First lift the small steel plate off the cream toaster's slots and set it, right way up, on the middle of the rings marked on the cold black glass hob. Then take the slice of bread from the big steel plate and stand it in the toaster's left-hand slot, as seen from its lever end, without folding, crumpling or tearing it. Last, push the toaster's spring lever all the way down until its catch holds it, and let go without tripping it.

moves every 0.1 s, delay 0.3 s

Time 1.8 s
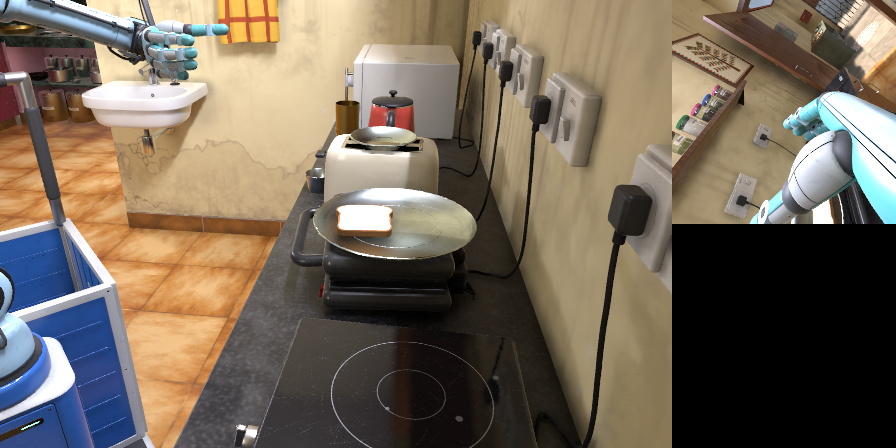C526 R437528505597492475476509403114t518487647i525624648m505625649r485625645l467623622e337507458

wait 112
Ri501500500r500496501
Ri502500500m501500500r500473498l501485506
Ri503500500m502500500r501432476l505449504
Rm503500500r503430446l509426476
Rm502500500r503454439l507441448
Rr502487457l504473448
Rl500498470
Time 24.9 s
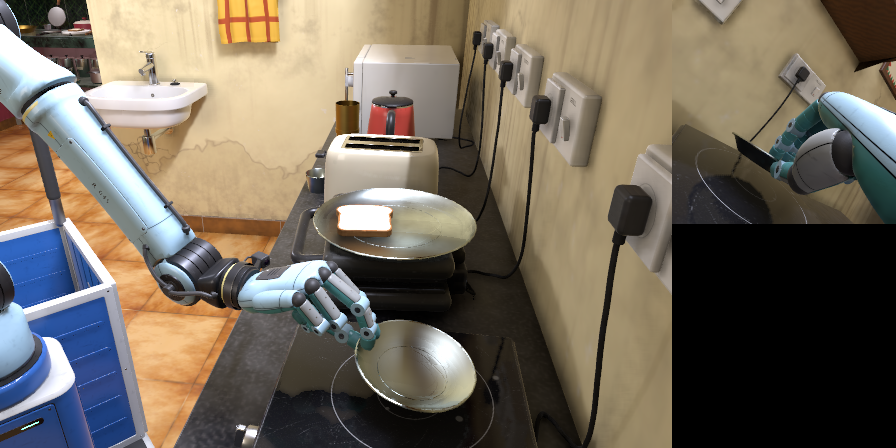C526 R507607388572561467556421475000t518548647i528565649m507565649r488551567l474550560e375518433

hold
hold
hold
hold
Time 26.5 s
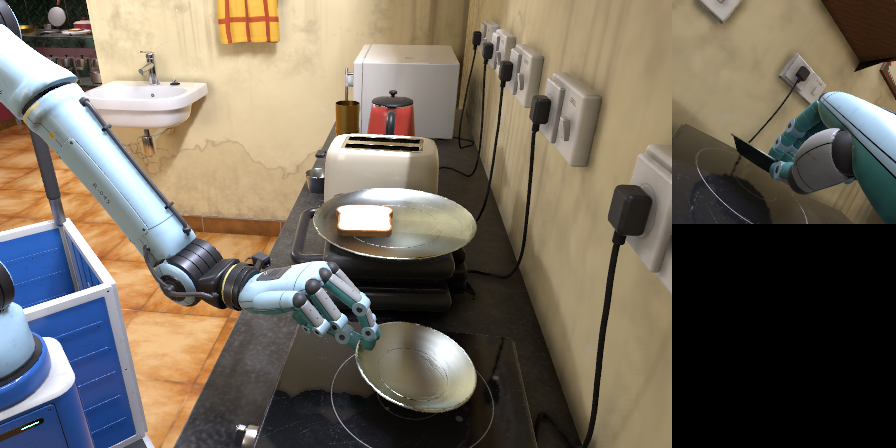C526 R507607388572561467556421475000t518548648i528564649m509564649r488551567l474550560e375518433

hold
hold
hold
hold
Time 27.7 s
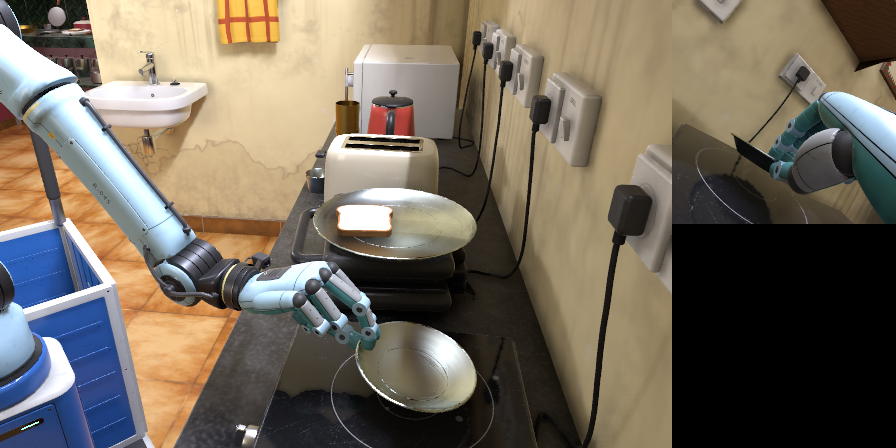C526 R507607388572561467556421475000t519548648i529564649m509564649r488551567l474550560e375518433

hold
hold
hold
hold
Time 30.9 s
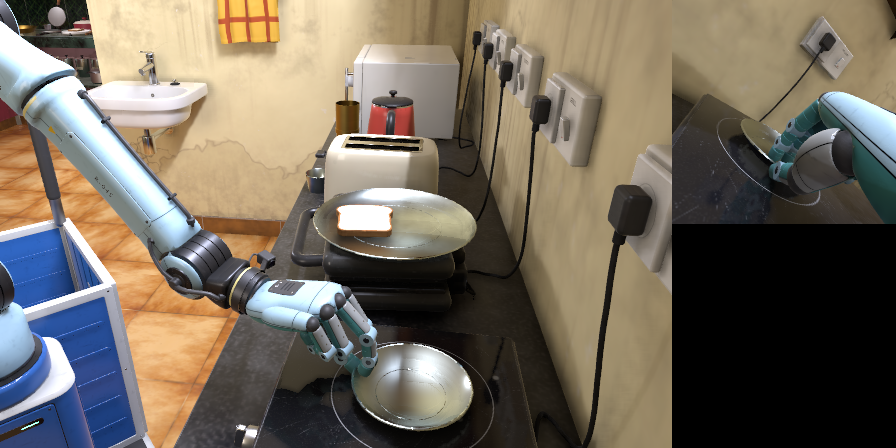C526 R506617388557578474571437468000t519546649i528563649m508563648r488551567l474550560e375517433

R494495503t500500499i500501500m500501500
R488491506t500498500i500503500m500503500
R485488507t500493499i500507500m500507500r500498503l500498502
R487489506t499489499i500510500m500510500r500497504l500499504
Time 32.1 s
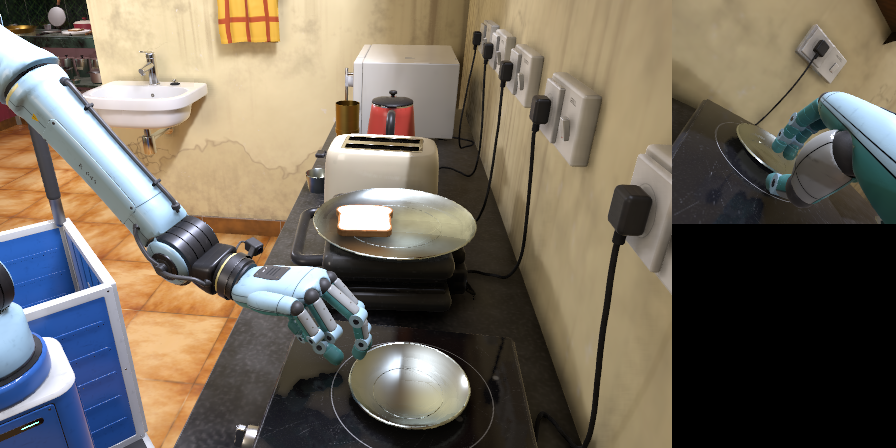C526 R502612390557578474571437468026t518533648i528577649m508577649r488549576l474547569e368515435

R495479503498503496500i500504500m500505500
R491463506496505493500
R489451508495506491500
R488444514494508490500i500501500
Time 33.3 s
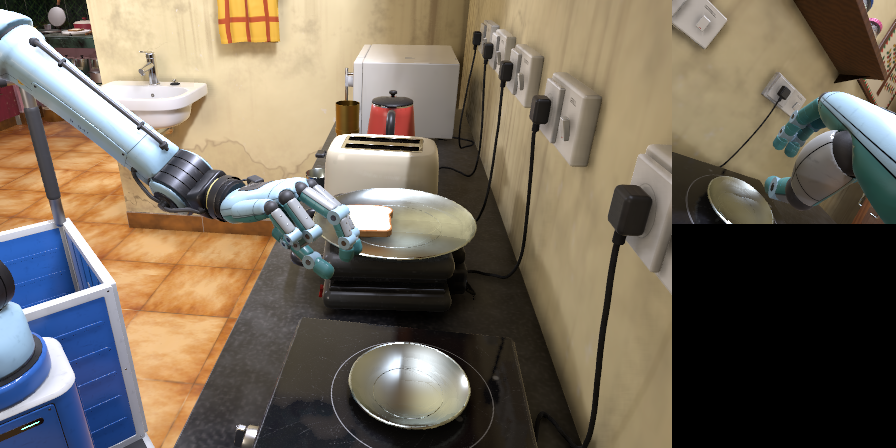C526 R498583406564565458554424465035t517529648i528582649m507582649r488547579l475547571e352509446

R518501567502502504500
R518501567503502504500
R518502567504502505500
R517504567504502506500
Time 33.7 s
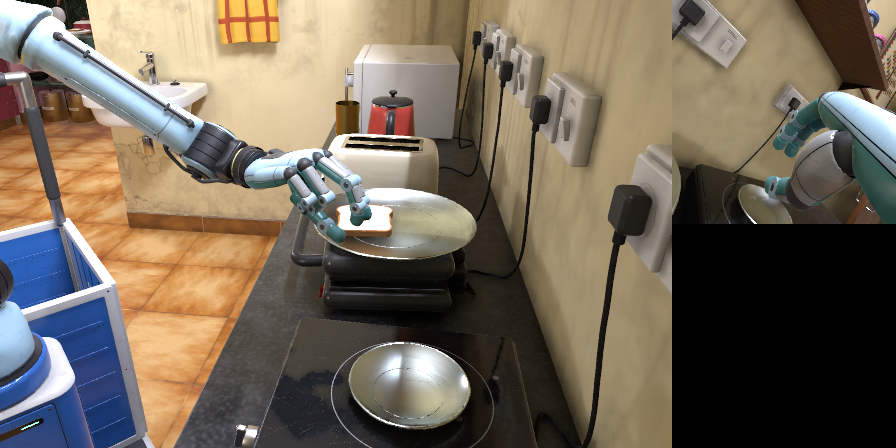C526 R503581427560567457555426461035t517529648i528582649m507582649r488547579l475547571e357510451

R517505566505501506500
R517506565506501507500
R517507562506500508500
R515507553506500508500
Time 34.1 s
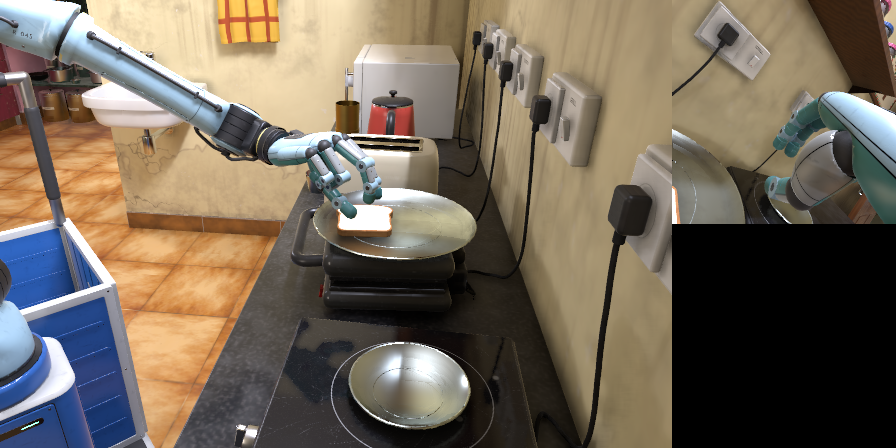C526 R509583450555573458558431456035t517529648i528582649m507582649r488547579l475547571e365512457

R512506542505500507500
R507504527
hold
hold
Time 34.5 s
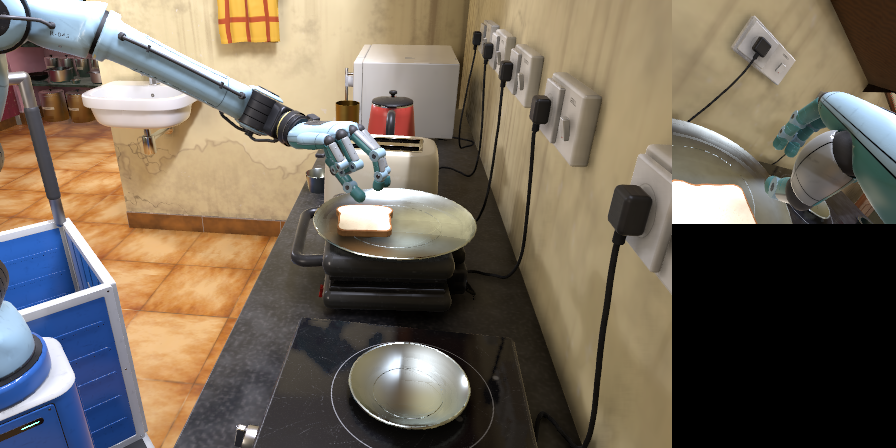C526 R513585468548579463563439452035t517529648i528582649m507582649r488547579l475547571e371515464

hold
hold
hold
R500500500
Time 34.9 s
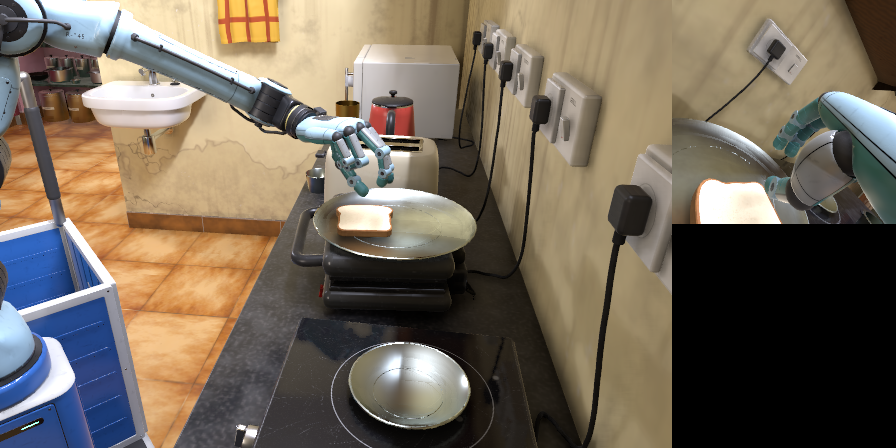C526 R514586472547581464564441451035t517529648i528582649m507582649r488547579l475547571e373516465

hold
hold
hold
hold
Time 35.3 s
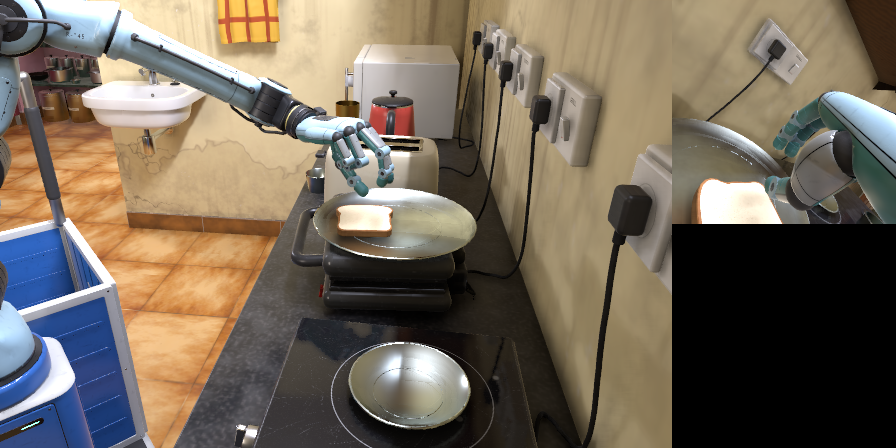C526 R514586472547581464564441451035t517529648i528582649m507582649r488547579l475547571e373516465

hold
hold
hold
hold
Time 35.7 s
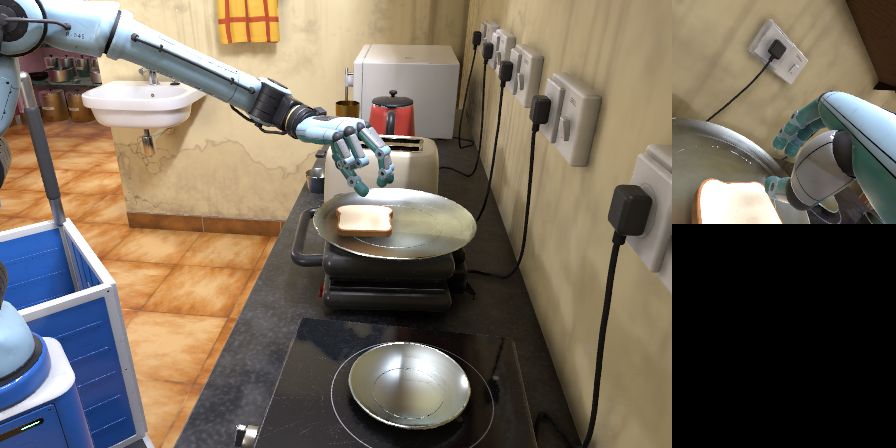C526 R514586472547581464564441451035t517529648i528582649m507582649r488547579l475547571e373516465

hold
hold
hold
hold
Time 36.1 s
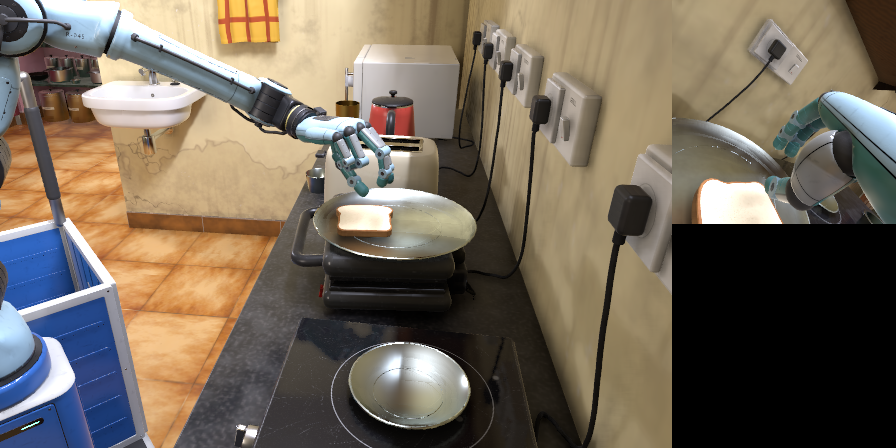C526 R514586472547581464564441451035t517529648i528582649m507582649r488547579l475547571e373516465

hold
hold
hold
hold
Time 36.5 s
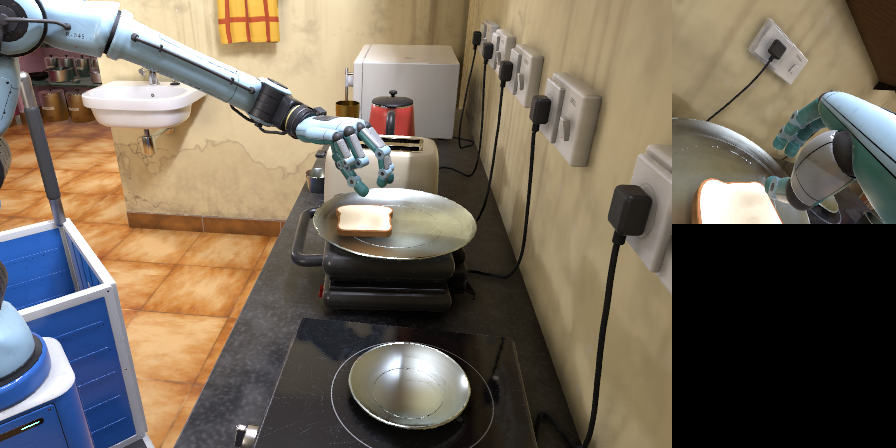C526 R514586472547581464564441451035t517529648i528582649m507582649r488547579l475547571e373516465

hold
hold
hold
hold
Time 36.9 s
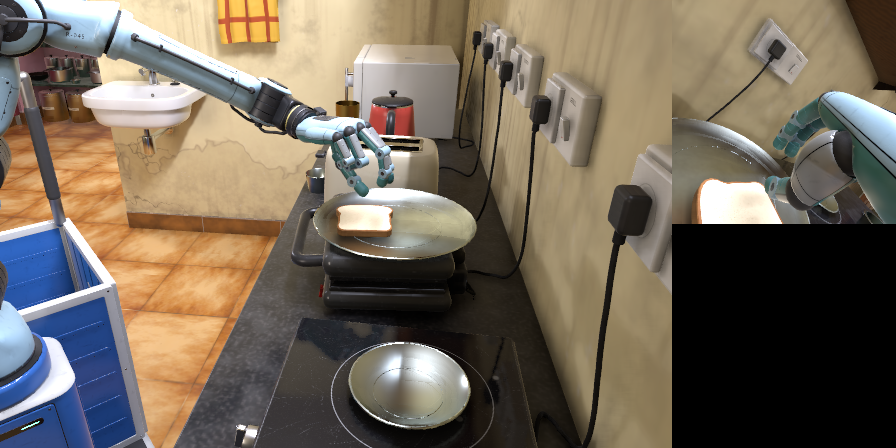C526 R514586472547581464564441451035t517529648i528582649m507582649r488547579l475547571e373516465

hold
hold
hold
hold
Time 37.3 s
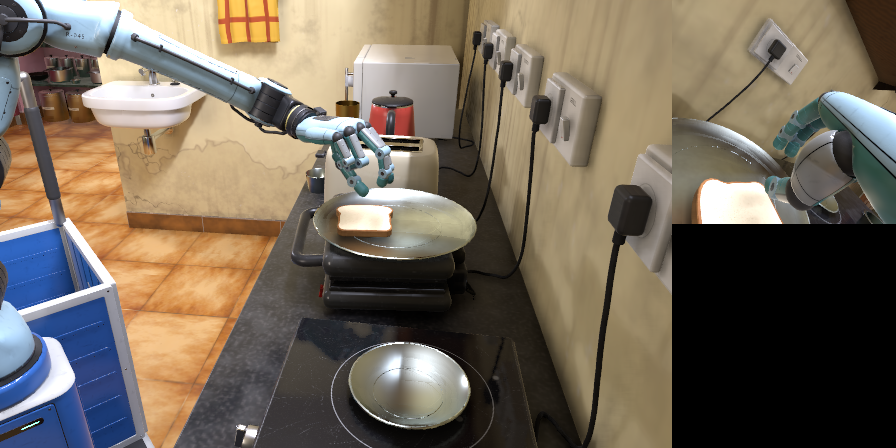C526 R514586472547581464564441451035t517529648i528582649m507582649r488547579l475547571e373516465

hold
hold
hold
hold
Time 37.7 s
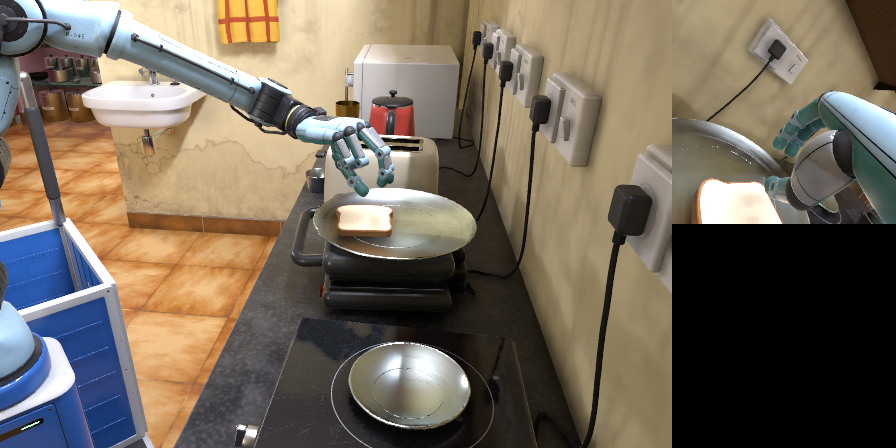C526 R514586472547581464564441451035t517529648i528582649m507582649r488547579l475547571e373516465

hold
hold
hold
hold
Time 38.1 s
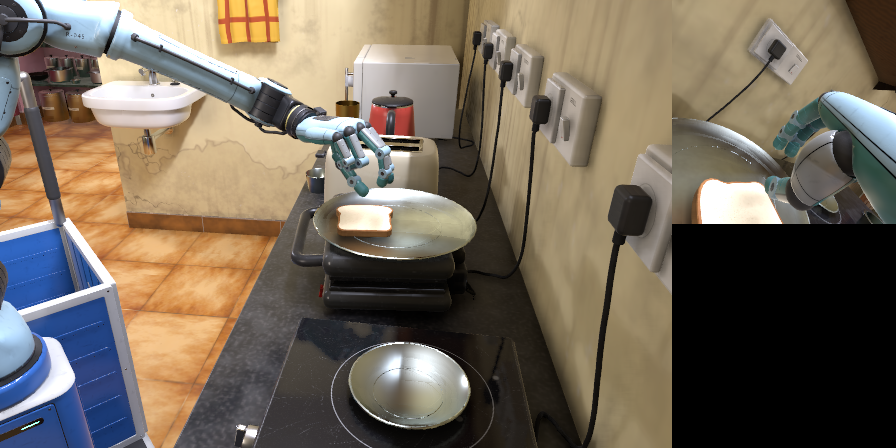C526 R514586472547581464564441451035t517529648i528582649m507582649r488547579l475547571e373516465

hold
hold
hold
hold
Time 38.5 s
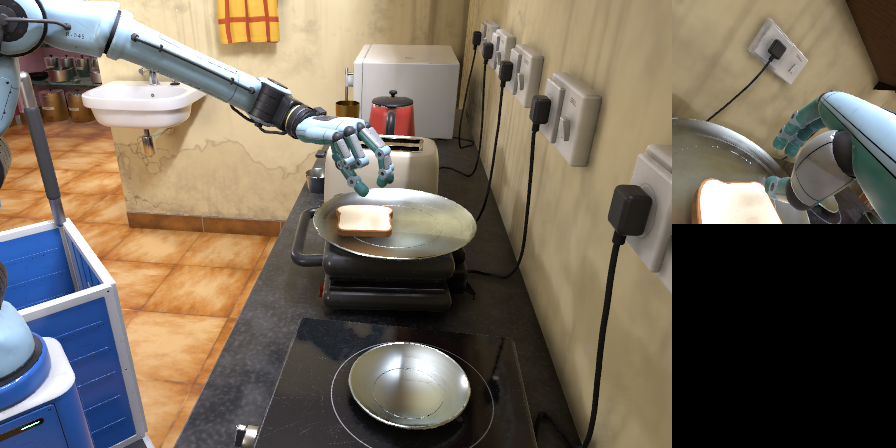C526 R514586472547581464564441451035t517529648i528582649m507582649r488547579l475547571e373516465

hold
hold
hold
R510503499502500502500
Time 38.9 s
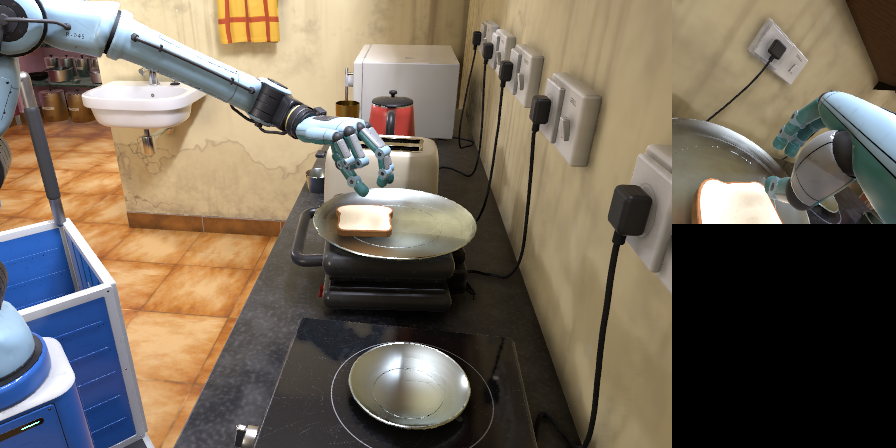C526 R514586472547581464564441451035t517529648i528582649m507582649r488547579l475547571e373516465

R521507498504500505500
R532512496506500507500
R539514495507500509500
R541516496507499509500
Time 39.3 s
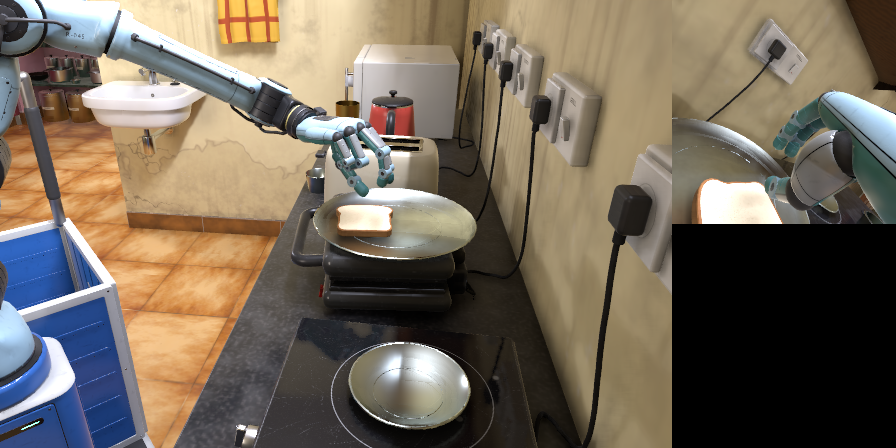C526 R515586472546581465565442451035t517529648i528582649m507582649r488547579l475547571e375516465

R540518496507499508500
R529521497506499506500
R517523498
R503521499
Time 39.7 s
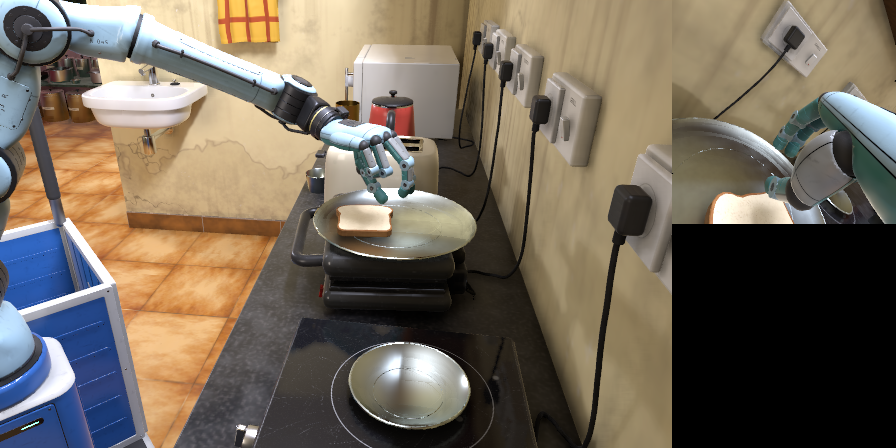C526 R528592471537589472571454446035t517529648i528582649m507582649r488547579l475547571e386521466

R493516500
R486510501500500500500
R482505501
R480502501
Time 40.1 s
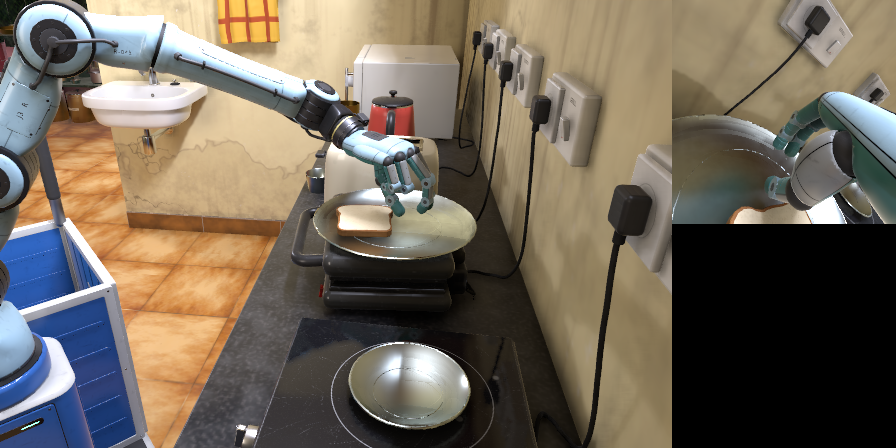C526 R532598470534591474572458445035t517529648i528582649m507582649r488547579l475547571e390524467

R479499501
R479500501
R479500501
R479500501
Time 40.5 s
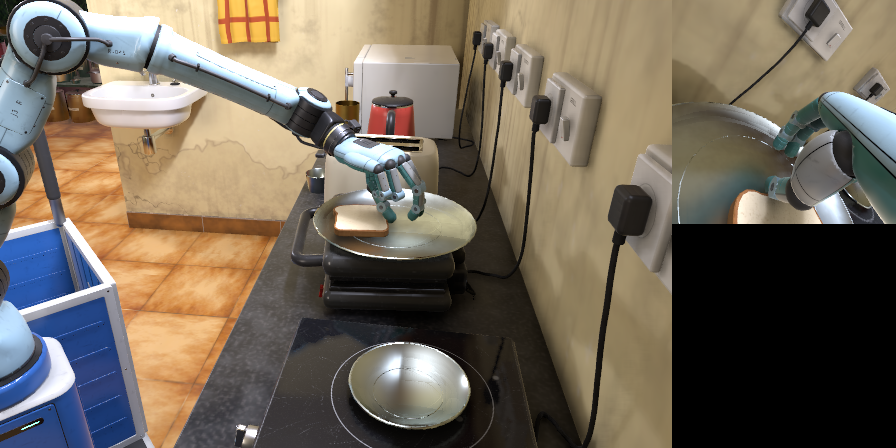C526 R526600471534590474572457445035t518529648i528582649m507582649r488547579l475547571e386521466

R479500501
R479499501
R479500501
R479500501
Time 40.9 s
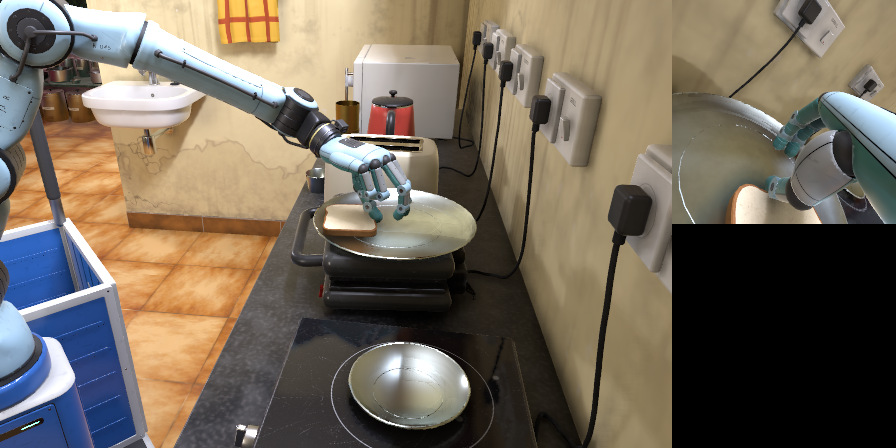C526 R519600471534590475572457445034t518530648i528582649m507582649r488547579l475547571e381519465

R481500501
R487500500
hold
hold
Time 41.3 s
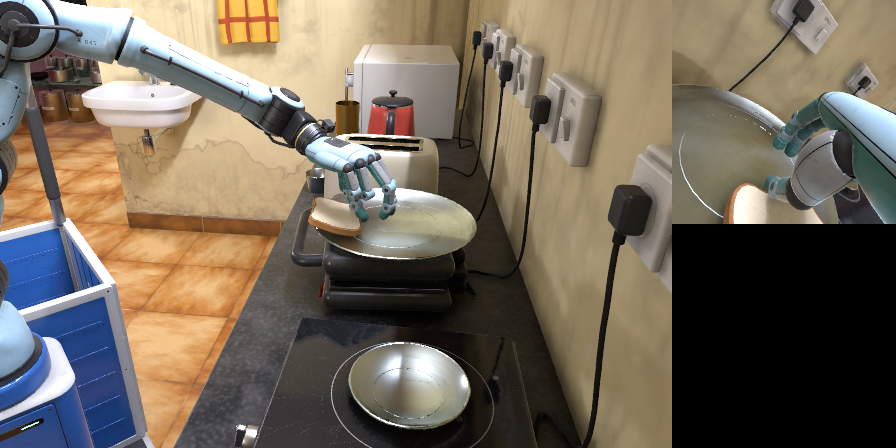C526 R514600471534590474572457445034t518530648i528582649m507582649r488547579l475547571e376517464

hold
hold
hold
hold
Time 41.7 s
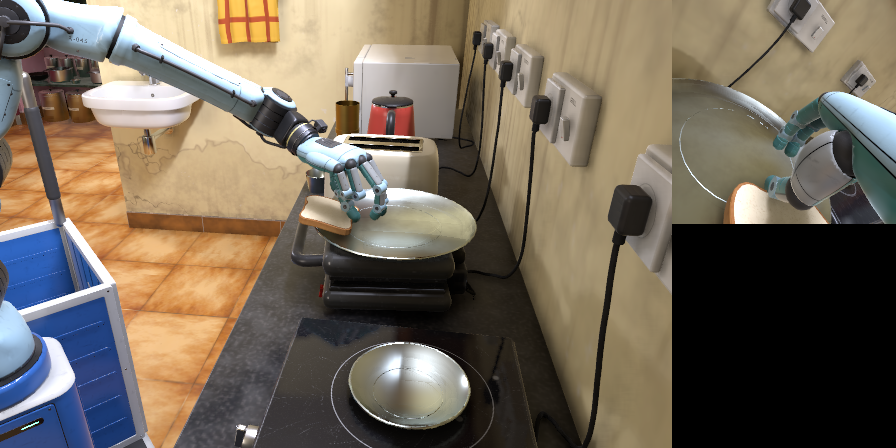C526 R511600471534591474572457445034t518530648i528582649m507582649r488547579l475547571e375516464

hold
hold
R505494500
R510488500
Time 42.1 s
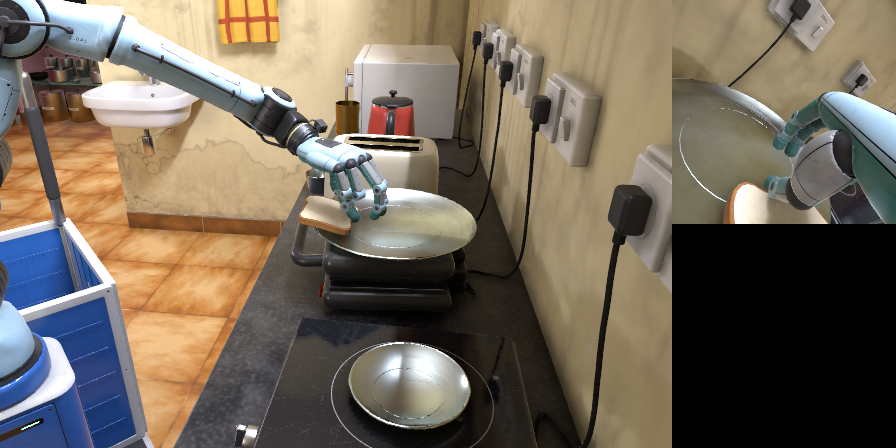C526 R511600471534591474572458445034t518530648i528582649m507582649r488547579l475547571e375516464

R510477500
R504470500
R490468503497502497500
R475473505494504494500
